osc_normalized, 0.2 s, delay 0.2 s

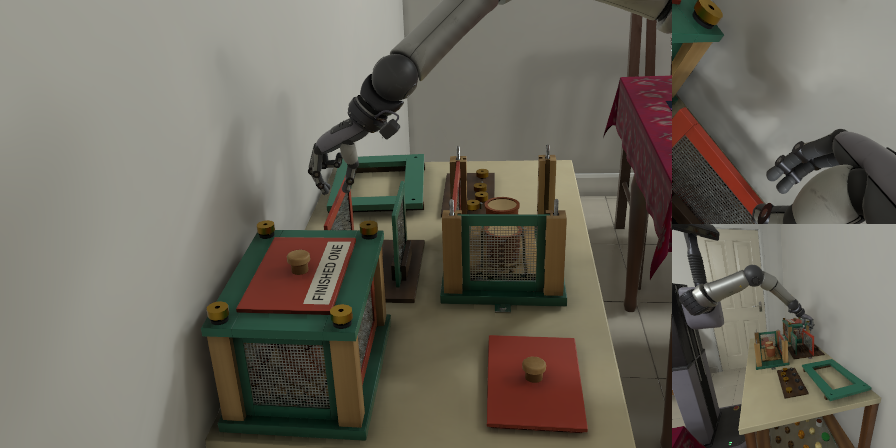R 653 -21 159, 4 0 -100, 100 5 4, 20, tips 12 23 105, 20 56 106, 5 55 105, -8 34 55. Base. Camera 395 1116 661, 20 -87 -44, -98 -18 -9

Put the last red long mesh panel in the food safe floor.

[-0.001, -0.001, -0.094, 0.000, 0.000, 0.000, 0.51, 0.000, 0.000, 0.000, 0.000, 0.000, 0.000, 0.000, 0.000, 0.000, 0.000, 0.000, 0.000, 0.000, 0.000, 0.000]
